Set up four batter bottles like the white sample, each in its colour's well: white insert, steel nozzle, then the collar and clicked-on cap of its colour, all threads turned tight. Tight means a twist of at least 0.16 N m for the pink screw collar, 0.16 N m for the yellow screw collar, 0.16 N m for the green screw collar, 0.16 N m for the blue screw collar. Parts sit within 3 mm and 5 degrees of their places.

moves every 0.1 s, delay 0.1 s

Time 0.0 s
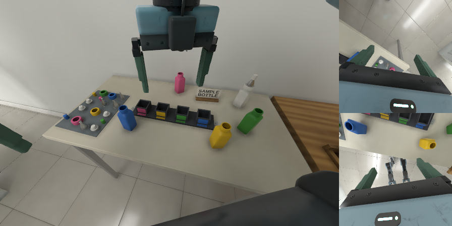C547 R499537306500600500598500519110e574501299 L408556277500600501402500481110e367499211 E489546

hold
R500497500e499504503 L500498500
R500491500e496508508 L500491500e504487497
R500484500e494507510 L500483500e506476496
R501478499501500500500e493501508 L500477500501500500500e506471495
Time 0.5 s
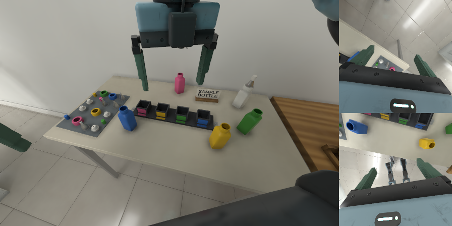C547 R499536306500600500598501519110e574504301 L408555277500600501402500481110e368499211 E489547

R501473499e492496506 L500473499e506470495
R500472499e492491503 L500473499e506470496
R499477500e494488501 L500477500e505472498
R500479500e496487500 L500478500e505473498
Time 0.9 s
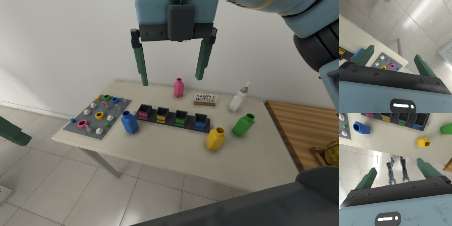C547 R499535309499600501598501519110e569513307 L407554280500600502402501481110e370495212 E489546

R500479500e496487499 L500478500e504474498
R500479500e496486499 L500479500e504474498
R500480500e497485498 L500480500e505474498
R500482500e499485497 L500483500e504475499
